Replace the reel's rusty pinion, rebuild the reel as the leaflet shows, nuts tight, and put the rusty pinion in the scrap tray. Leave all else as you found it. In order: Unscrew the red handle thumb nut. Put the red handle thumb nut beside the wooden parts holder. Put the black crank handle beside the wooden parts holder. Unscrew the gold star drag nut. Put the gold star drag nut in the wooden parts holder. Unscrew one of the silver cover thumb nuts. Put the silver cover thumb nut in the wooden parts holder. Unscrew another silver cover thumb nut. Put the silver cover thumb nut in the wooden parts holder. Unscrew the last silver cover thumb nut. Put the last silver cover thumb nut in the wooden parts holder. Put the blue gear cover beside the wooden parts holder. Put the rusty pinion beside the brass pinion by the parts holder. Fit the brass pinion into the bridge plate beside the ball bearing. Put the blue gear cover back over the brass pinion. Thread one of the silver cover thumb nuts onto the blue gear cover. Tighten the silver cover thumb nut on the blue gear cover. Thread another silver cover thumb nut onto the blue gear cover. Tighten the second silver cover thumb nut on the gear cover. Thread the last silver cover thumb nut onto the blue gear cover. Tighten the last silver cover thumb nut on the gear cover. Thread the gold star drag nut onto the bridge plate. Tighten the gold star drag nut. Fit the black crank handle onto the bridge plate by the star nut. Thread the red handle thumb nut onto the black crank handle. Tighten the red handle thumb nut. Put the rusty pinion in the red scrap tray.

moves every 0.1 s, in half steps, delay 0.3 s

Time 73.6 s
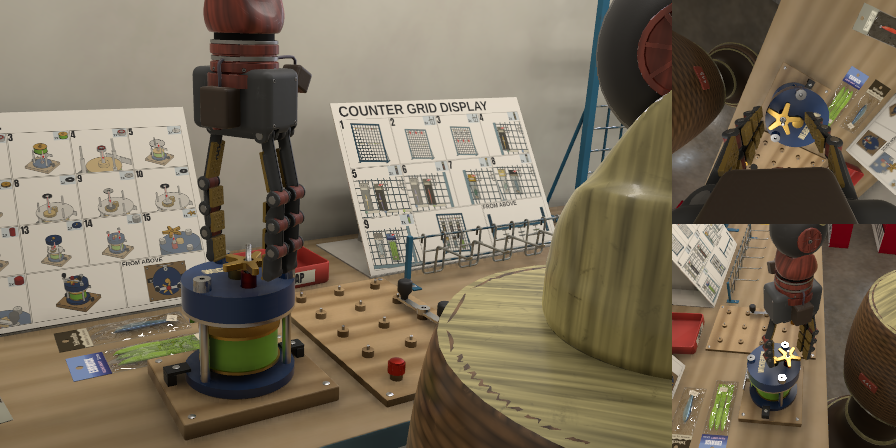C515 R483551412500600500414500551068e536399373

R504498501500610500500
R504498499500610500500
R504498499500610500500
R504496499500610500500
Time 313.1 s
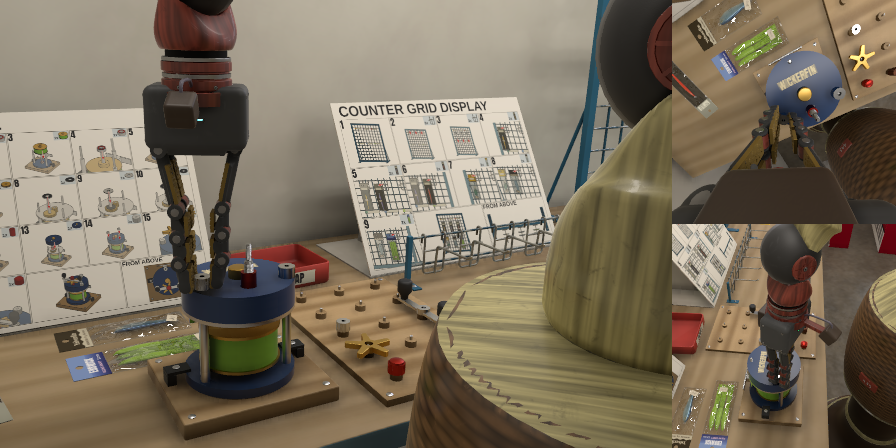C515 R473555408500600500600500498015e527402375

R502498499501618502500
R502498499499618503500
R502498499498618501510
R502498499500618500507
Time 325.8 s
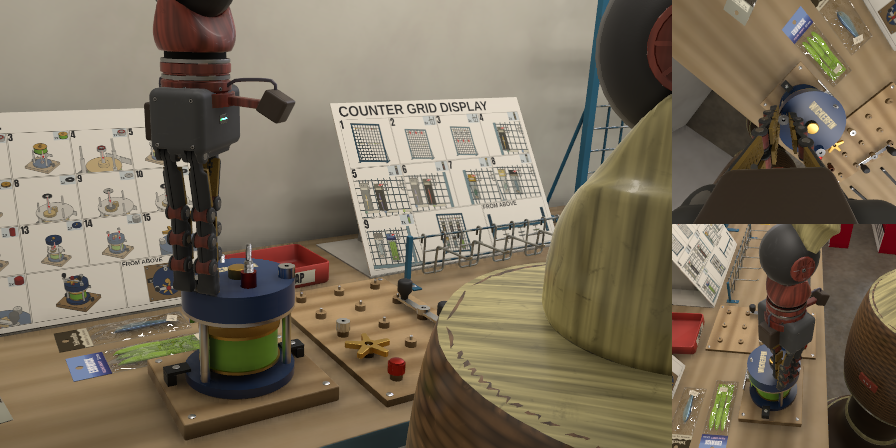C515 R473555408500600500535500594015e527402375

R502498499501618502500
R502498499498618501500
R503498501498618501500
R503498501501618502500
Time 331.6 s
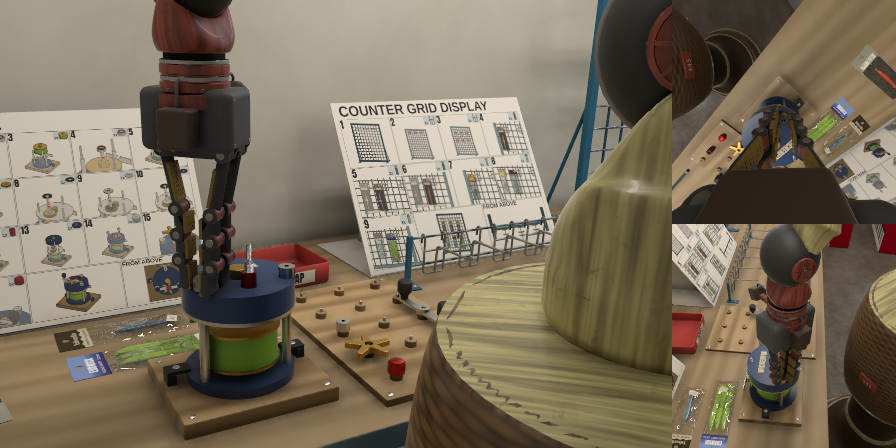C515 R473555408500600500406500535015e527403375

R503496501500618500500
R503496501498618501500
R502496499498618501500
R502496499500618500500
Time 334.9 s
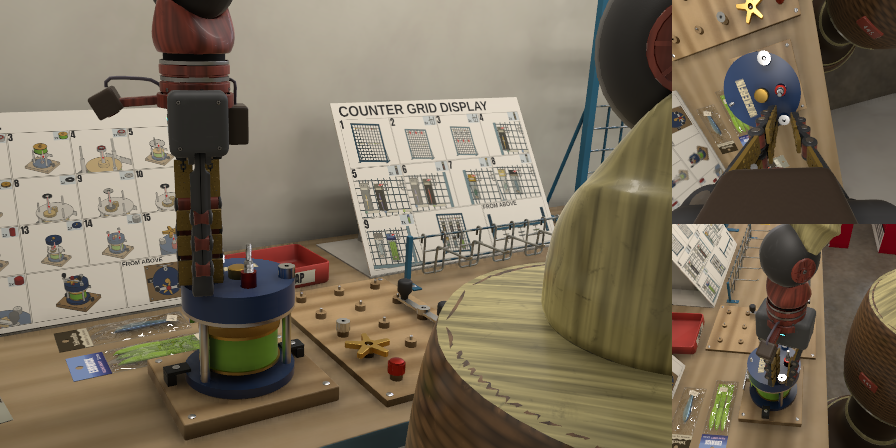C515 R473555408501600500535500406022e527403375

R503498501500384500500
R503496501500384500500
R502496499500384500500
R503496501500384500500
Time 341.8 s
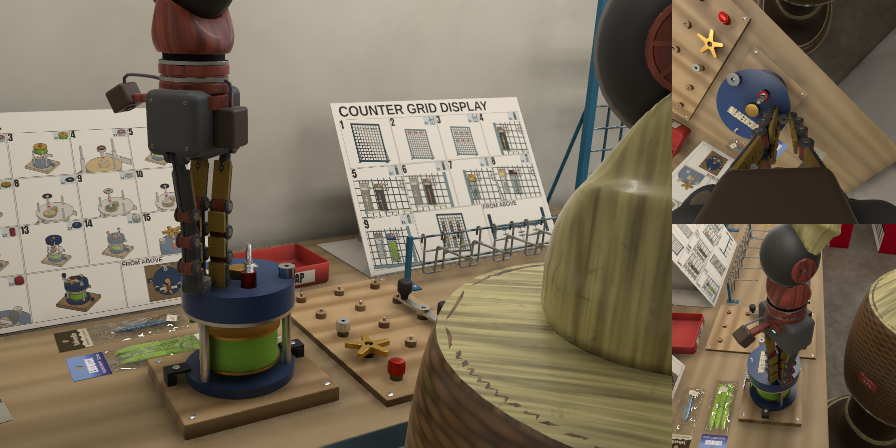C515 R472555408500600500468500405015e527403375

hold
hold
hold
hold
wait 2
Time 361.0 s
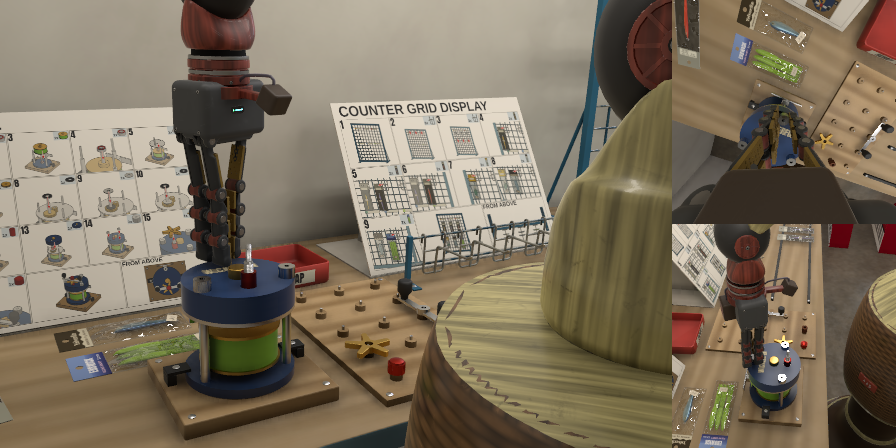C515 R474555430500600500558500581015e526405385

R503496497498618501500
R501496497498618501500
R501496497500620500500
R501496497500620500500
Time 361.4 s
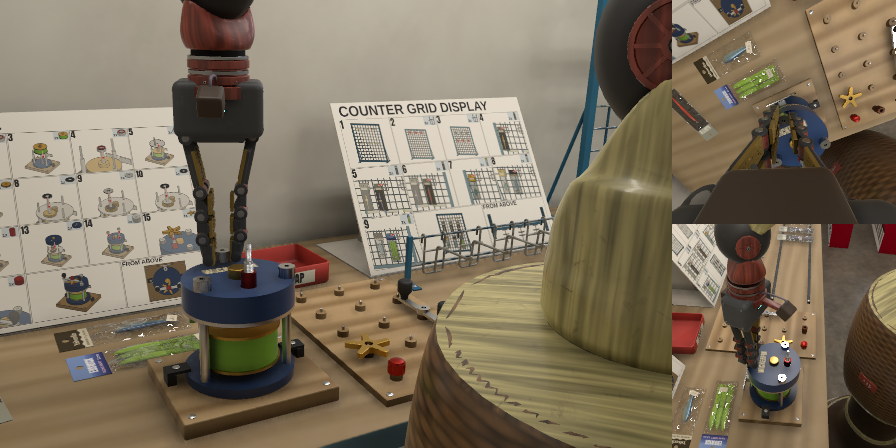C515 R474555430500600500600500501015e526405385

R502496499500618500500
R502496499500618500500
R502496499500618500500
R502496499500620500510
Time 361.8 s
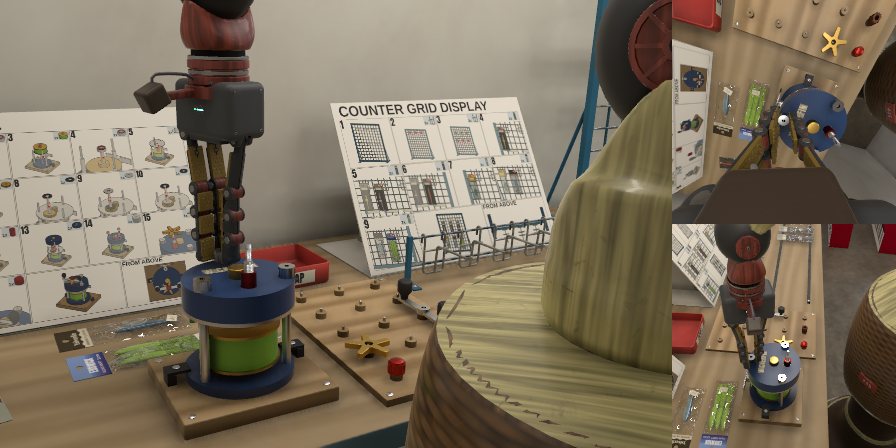C515 R474555430500600500568500426015e526405385

R502496499500620500507
R502496499500612500500
R502496499501572502500
hold
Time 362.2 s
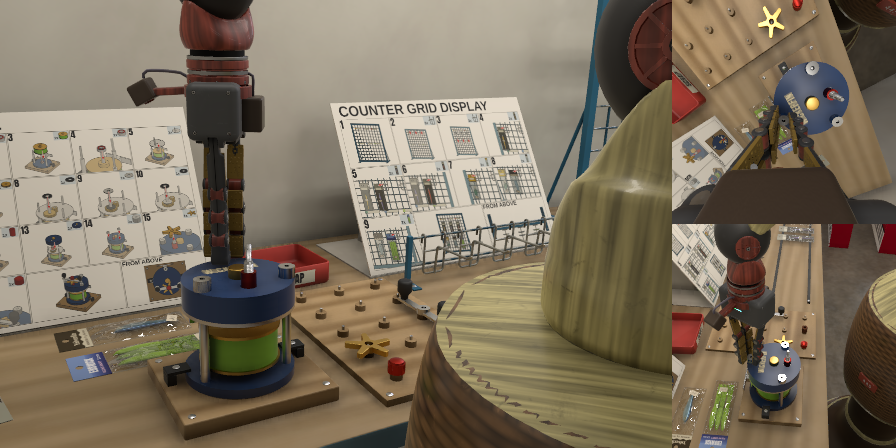C515 R474555430500600500491500400015e526405385

R502498499500504500500
hold
hold
hold
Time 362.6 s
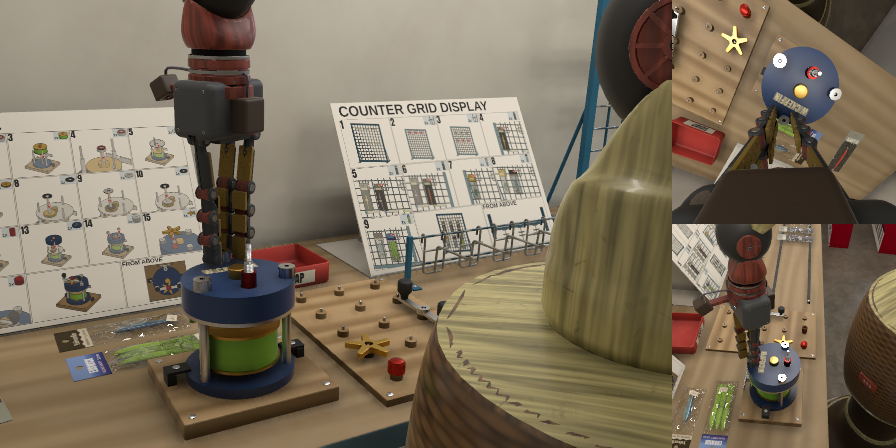C515 R474555430500600500450500413022e526405385

R503496497
hold
hold
R502498499500454500500
R502498499500408500500
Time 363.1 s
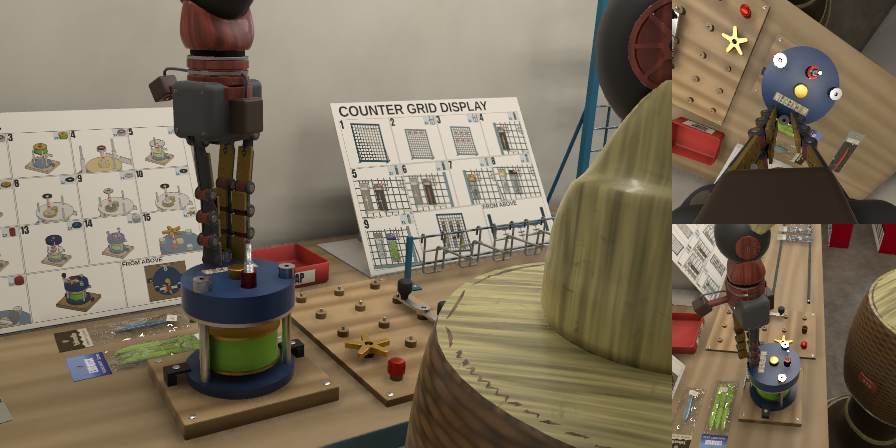C515 R474555430500600500451500413022e526405385

R502498499500384500500
R502496499500382500500
R502496499500382500500
R502496499500382500500
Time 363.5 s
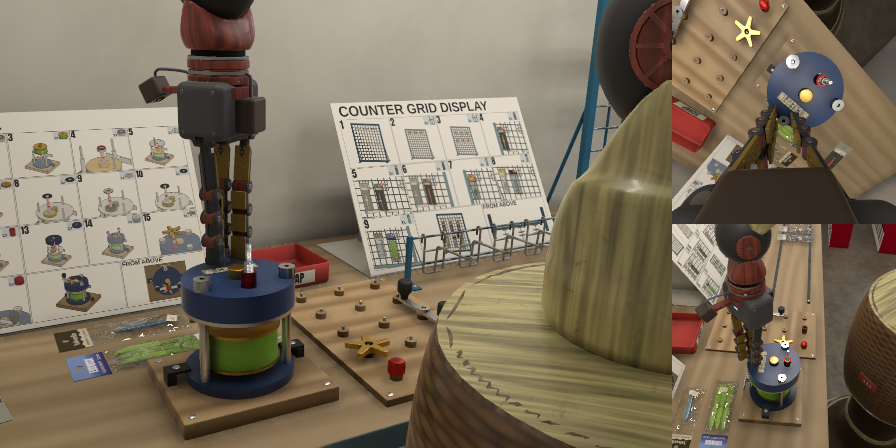C515 R474555429500600500479500402022e526405385

R502498499500382500500
R502498499500380500500
R502496499500380500500
R502496499501382502500
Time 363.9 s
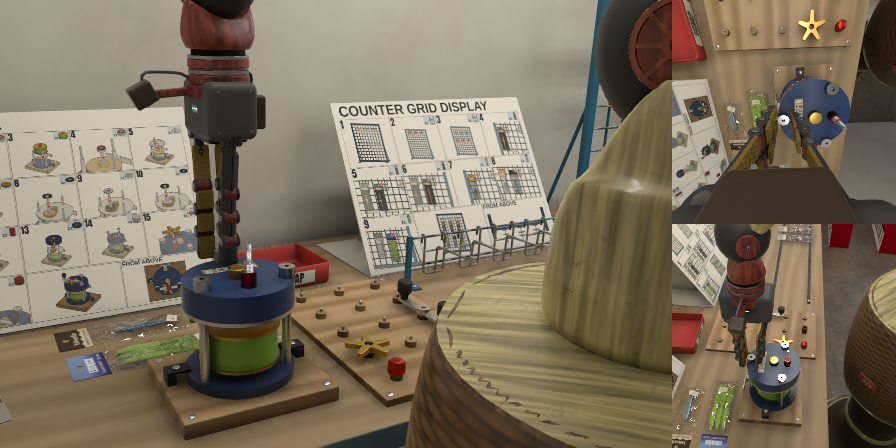C515 R474555430500600500558500418022e526405385

R502496499501382502500
R504498499500382500500
R502498499502382499500
R502498499502382499500
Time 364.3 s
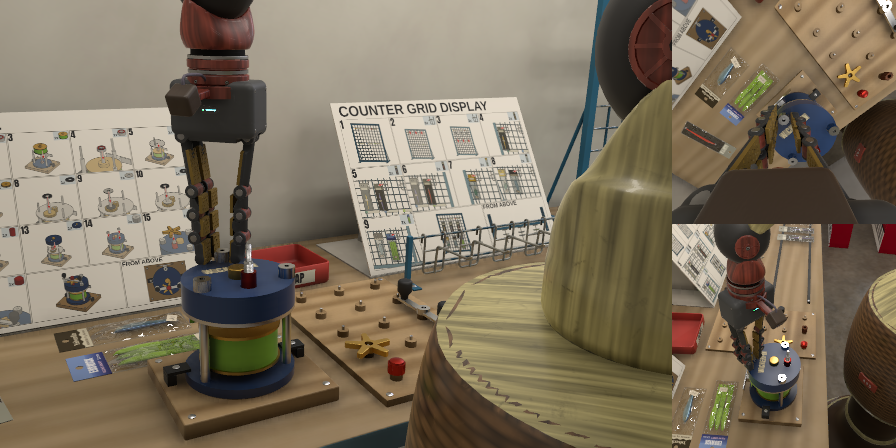C515 R474555430500600500599500489022e526405385

R502496499500382500500
R502496499500382500500
R500496500500382500500
R502498499502382499500
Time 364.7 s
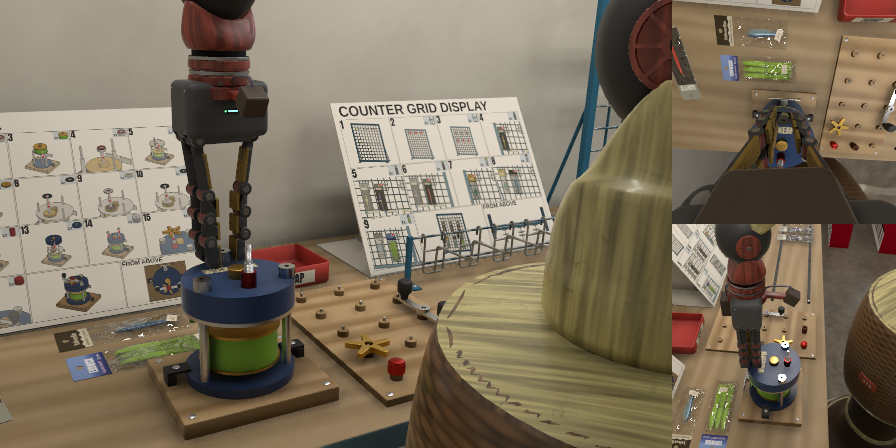C515 R474555430500600500582500558022e526405385

R502498499502382499500
R501498497500382500500
R501496497500382500500
R502496499501382502500
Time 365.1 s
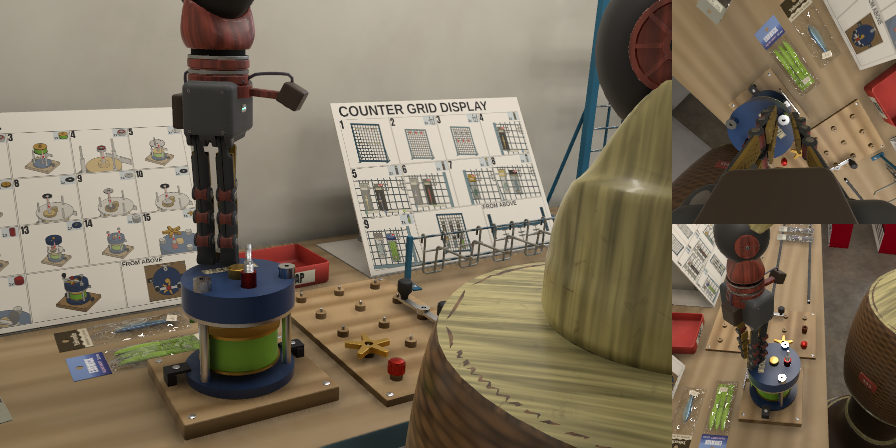C515 R474555430500600500502500600022e526406385

R502496499501382502500
R502498499500382500487
R502498499502380499500
R501498497502388499500
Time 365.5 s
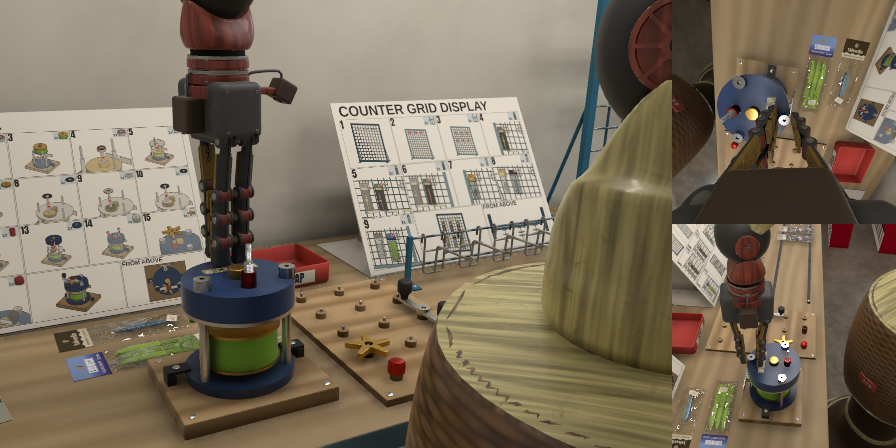C515 R474555430500600500427500569022e526405385

R501496497500428500500
R503496497500472500500
hold
hold
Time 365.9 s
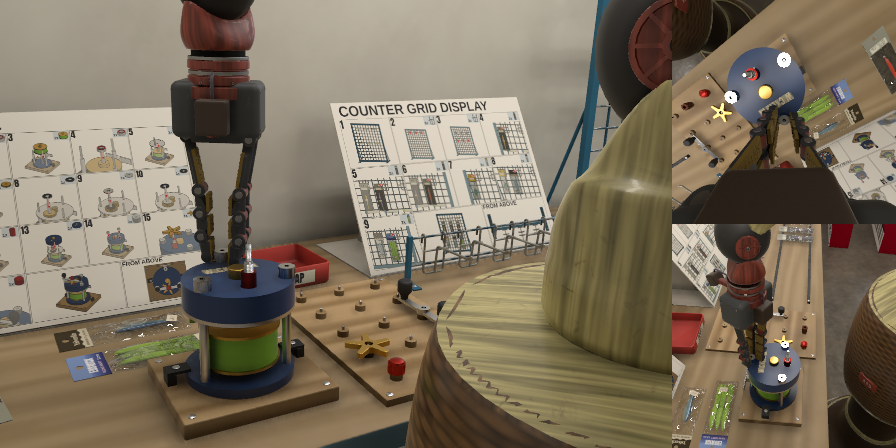C515 R474555430500600500400500493016e526406385

hold
hold
R504496499500546500500
R502496499498592501500
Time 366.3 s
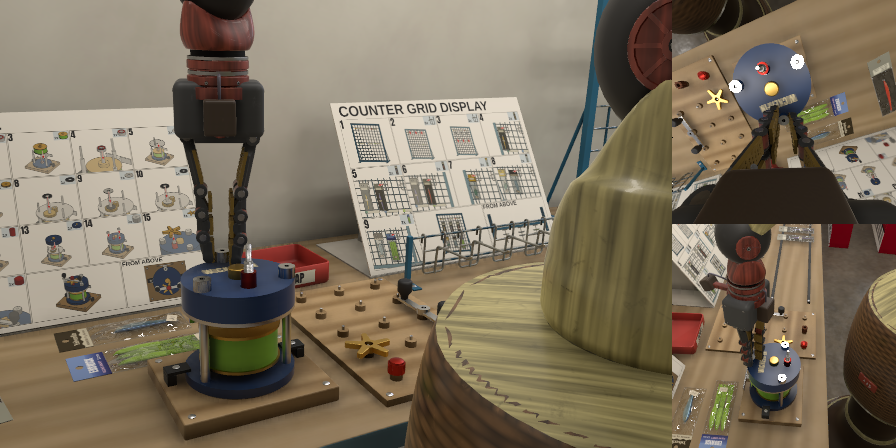C515 R474555430500600500402500481015e526406385

R502496499498618501500
R504496499498620501500
R504496499500618500500
R504496499500618500500
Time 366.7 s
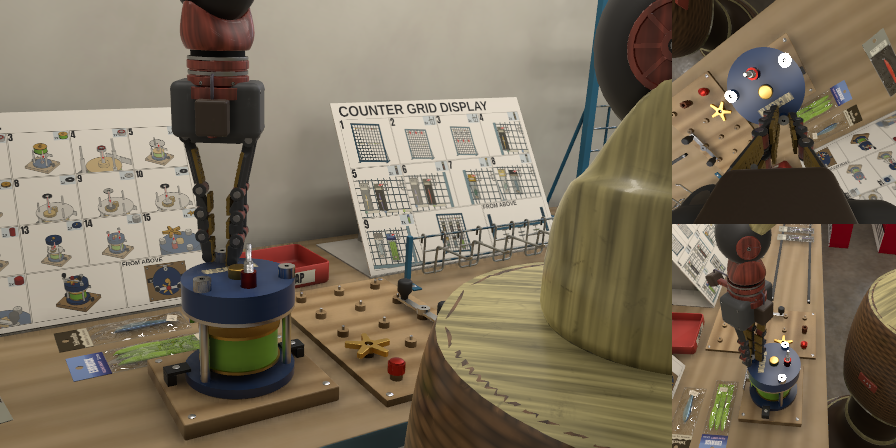C515 R474555430500600500400500500015e526406385

R504496499498618501500
R504496499498618501500
R504496499498618501500
R504496499500618500500
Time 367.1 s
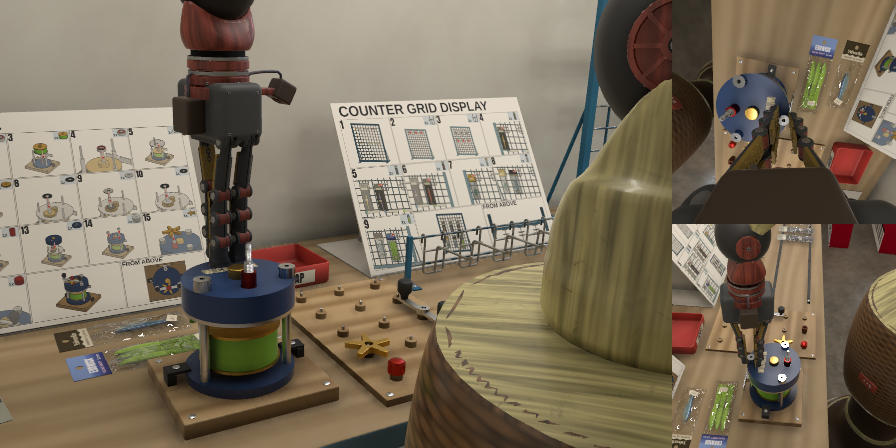C515 R474555430500600500441500581015e526405385

R504496499498618501500
R504496499498618501500
R504496499498620501500
R501496497498620501500
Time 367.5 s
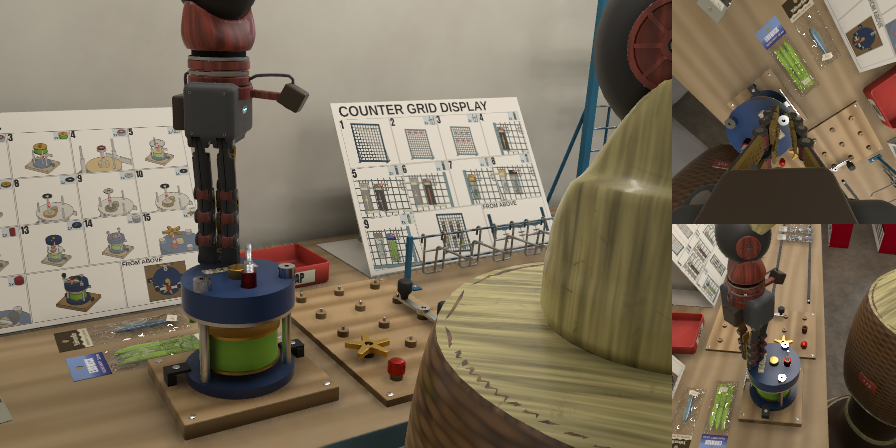C515 R474555430500600500520500598015e526405385

R501496497498618501500
R502496499498618501500
R502496499498618501500
R502496499500618500500
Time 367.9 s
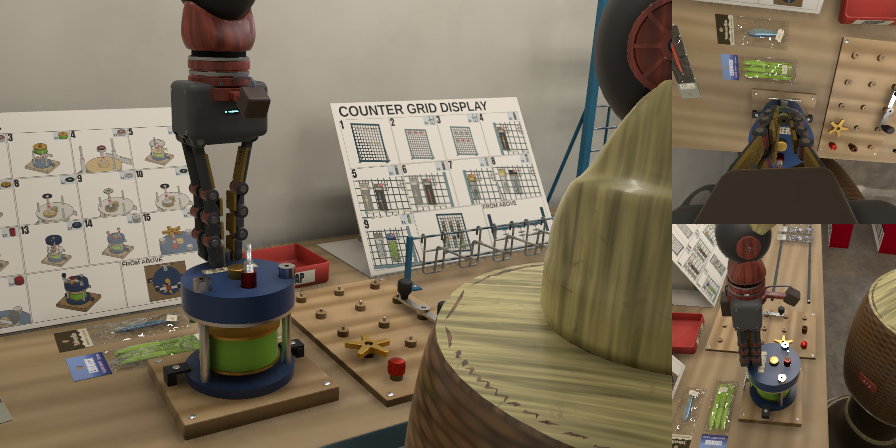C515 R474555430500600500586500550015e526405385

R502496499500618500500
R502496499500618500500
R502496499500618500500
R502496499500618500500
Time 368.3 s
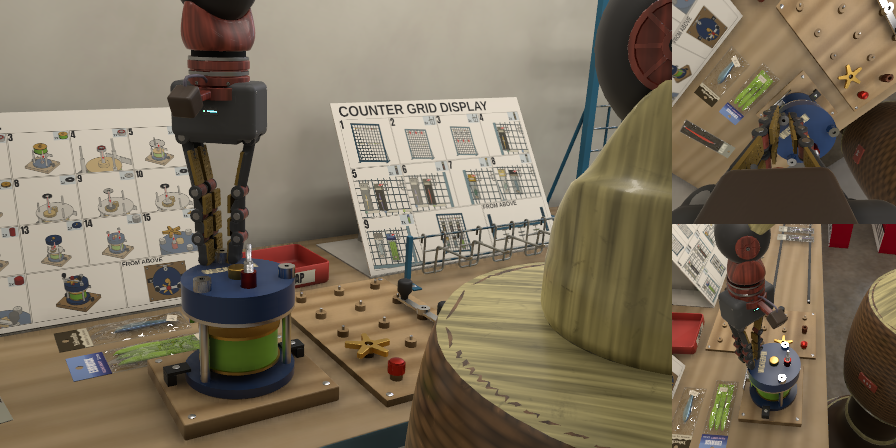C515 R474555430500600500595500470015e526406385

R502496499500618500500
R502496499500618500510
R502496499501618502507
R502496499501612502500
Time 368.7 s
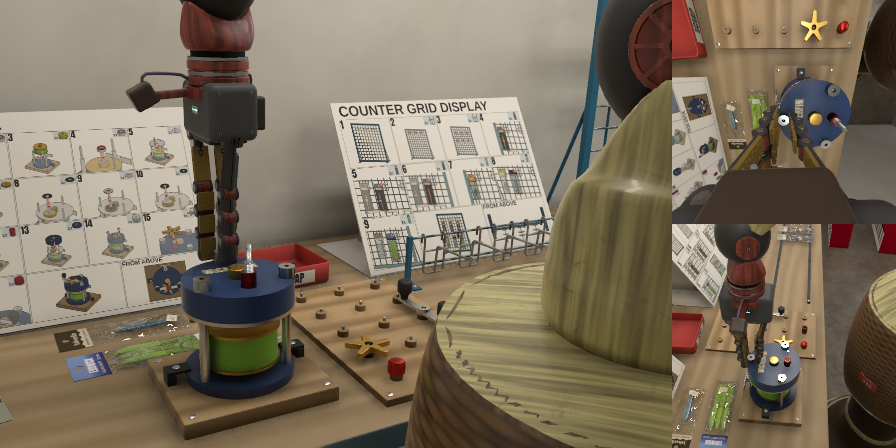C515 R474555430500600500542500409015e525406385

R502496499500572500500
R502496499500530500500
hold
hold
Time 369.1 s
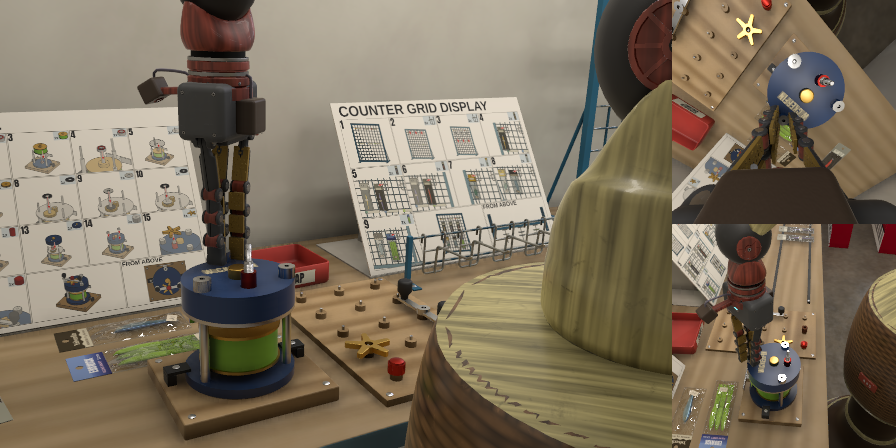C515 R474555430500600500463500407015e526405385

hold
hold
R502498499500454500500
R504496499500406500500
R504496499500382500500
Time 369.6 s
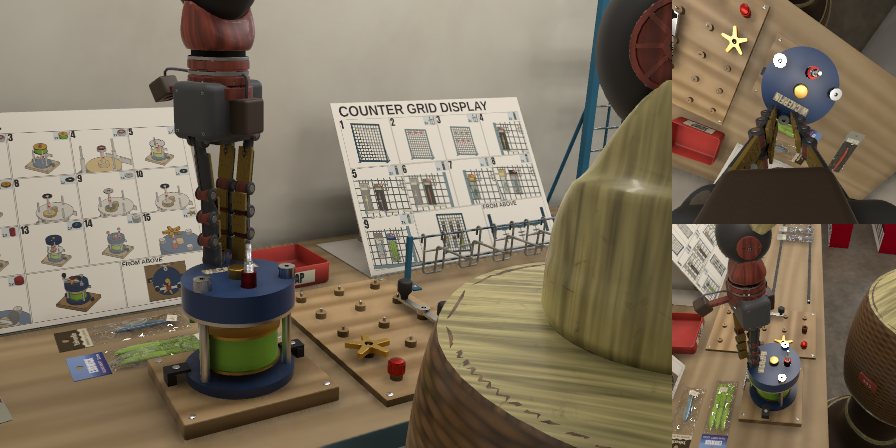C515 R474555430500600500451500413022e526405385

R502496499500382500500
R502498499500382500500
R502498499500382500500
R504498499502382499500
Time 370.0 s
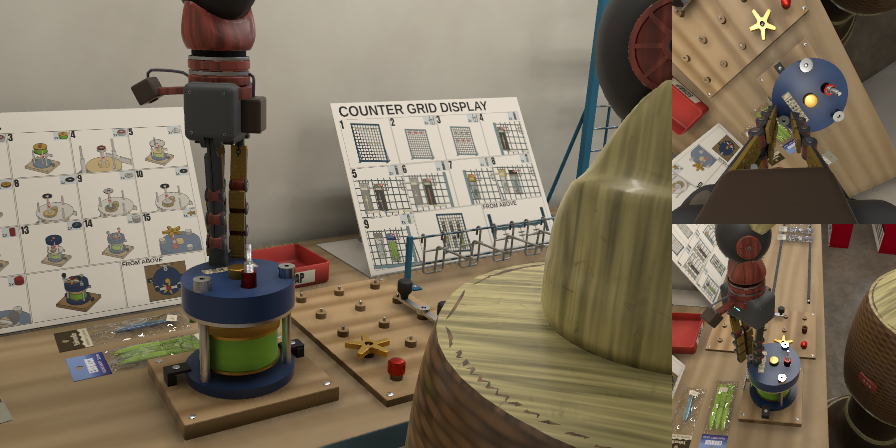C515 R474555430500600500500500400022e526405385

R502496499502382499500
R502496499500382500500
R502496499500382500500
R502498499500382500500
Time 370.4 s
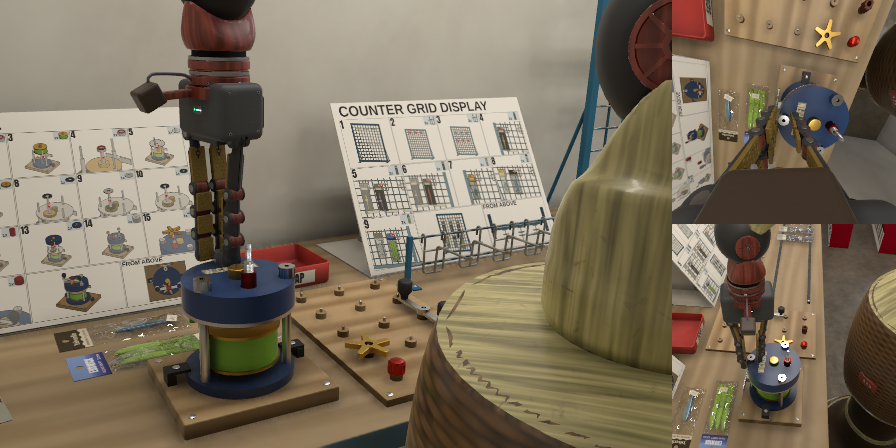C515 R474555430500600500574500433022e526406385

R502498499500382500500
R502498499500382500500
R502496499500382500500
R502496499502382499500
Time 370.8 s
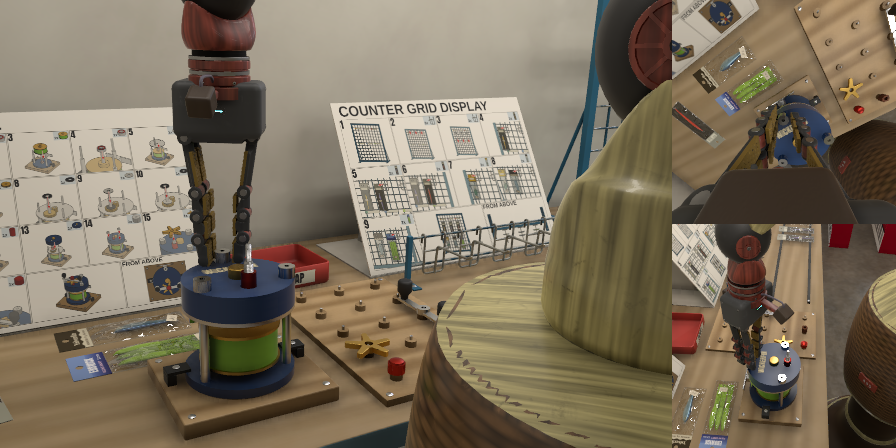C515 R474555430500600500600500510022e526406385

R502496499502382499500
R501498497500380500500
R500498500500380500500
R500498500500382500500
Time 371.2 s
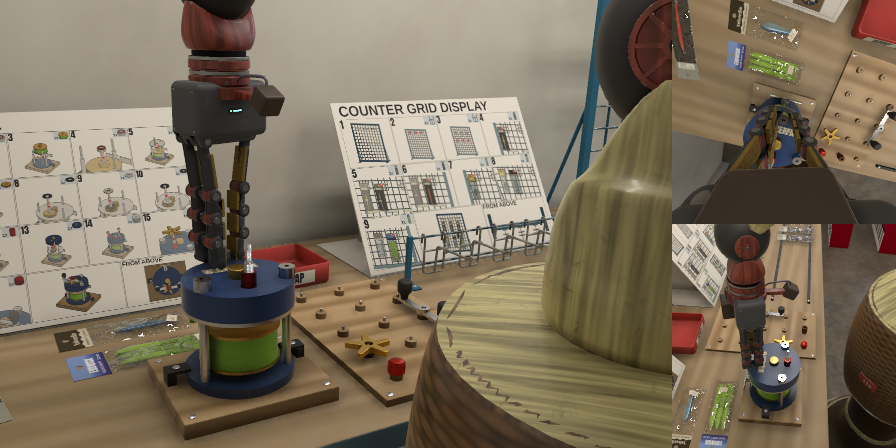C515 R474555430500600500560500580022e526406385

R502496499500382500500
R501496497500382500500
R502496499501382502500
R502498499501382502500
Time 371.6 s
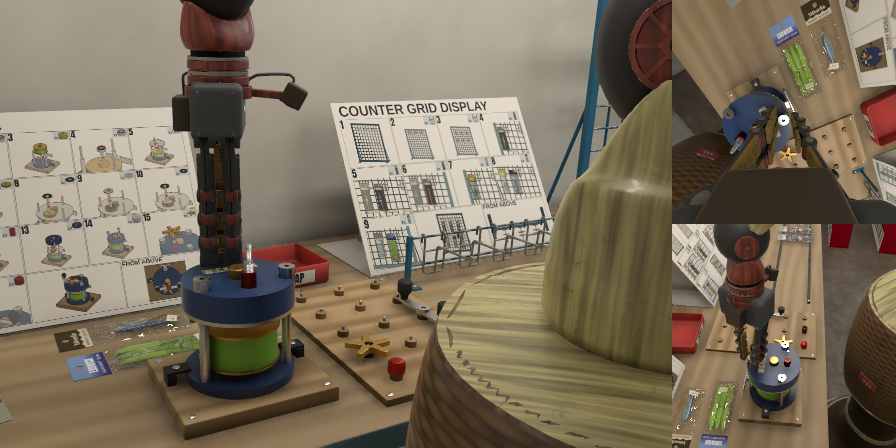C515 R474555430500600500490500600022e525406386

R504498499502382499487
R501496497502382499500
R501496497500390500500
R501496497500428500500
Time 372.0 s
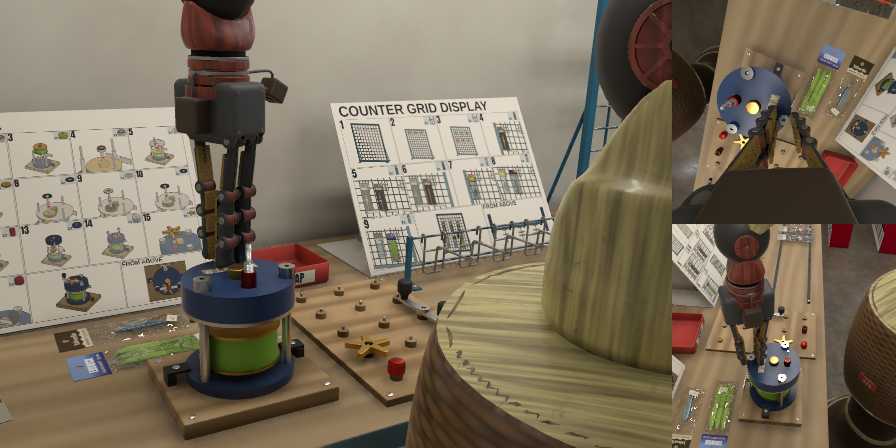C515 R474555430500600500420500560022e526406386

R502498499500470500500
hold
hold
hold
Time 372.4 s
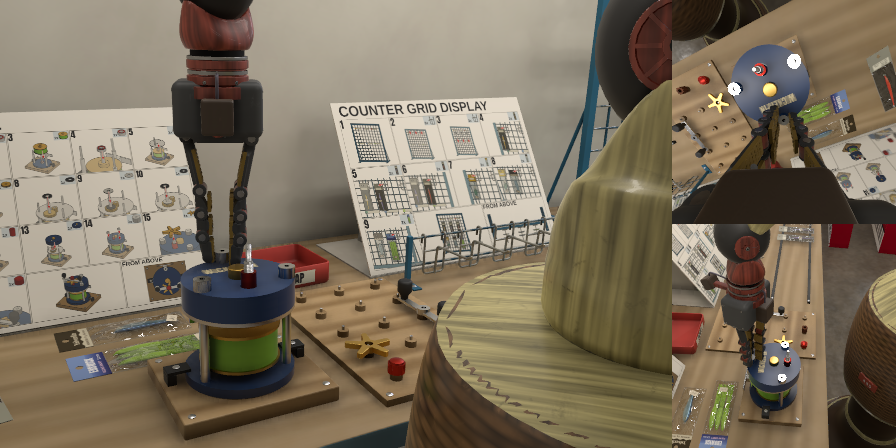C515 R474555430500600500402500483016e525406385

hold
R502498499500546500500
R502498499500592500500
R504498499500618500500
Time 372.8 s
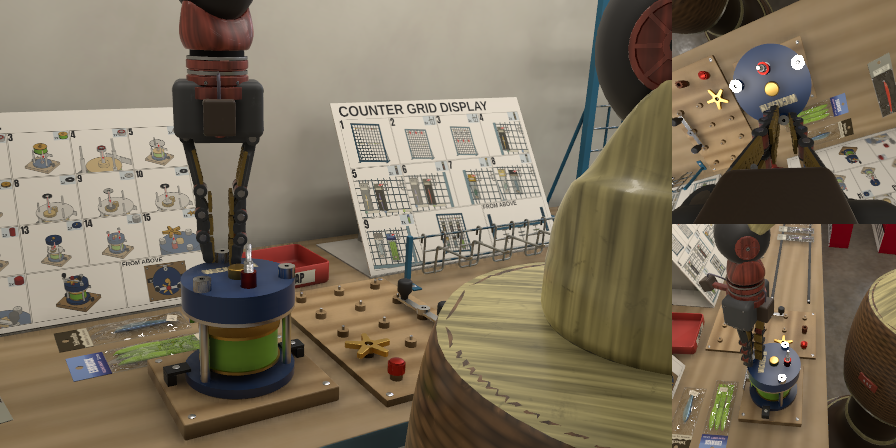C515 R474555430500600500402500480015e525406385

R504498499500618500500
R504498499500618500500
R504498499500618500500
R504498499500618500500
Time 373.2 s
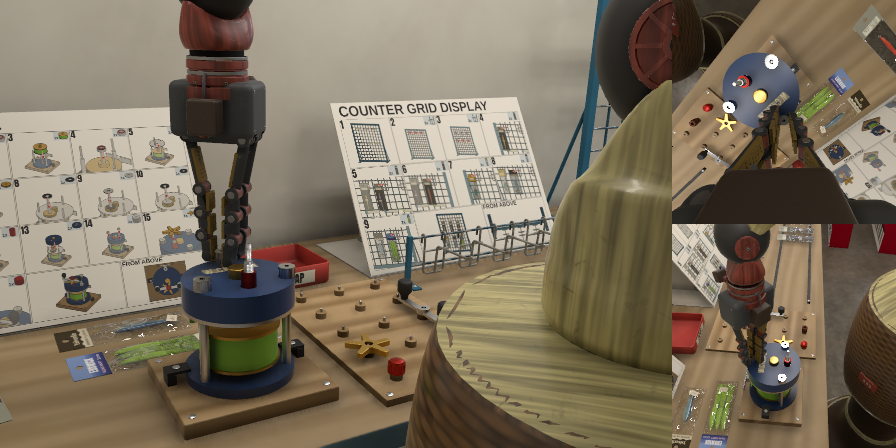C515 R474555430500600500405500531015e525406385

R504498499500618500500
R504498499499618503500
R504498499499618503500
R504498499500620500500
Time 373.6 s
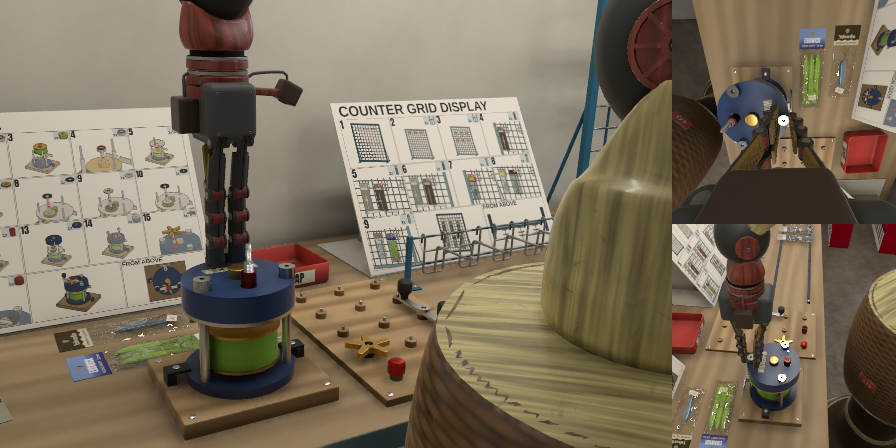C515 R474555430500600500459500591015e526406385

R504498499499618498500
R504498499498618501500
R503498497498618501500
R503498497498618501500
